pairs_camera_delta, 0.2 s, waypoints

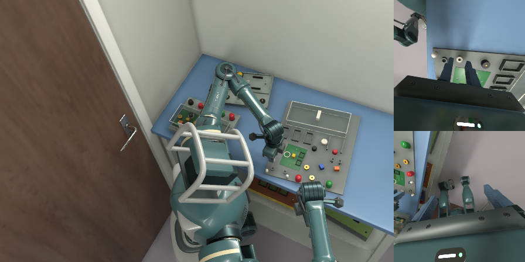R 366 289 1397, 15 53 84, 15 82 -55, 110. L 322 107 1766, 15 53 84, 49 -77 40, 28. Base. Camera 2477, -15 -53 -84

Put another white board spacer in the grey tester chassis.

R: position x=+0 y=+0 z=+0 | L: position x=+1 y=+5 z=+7 | base forward=+0 left=+0 turn_left=+0.0
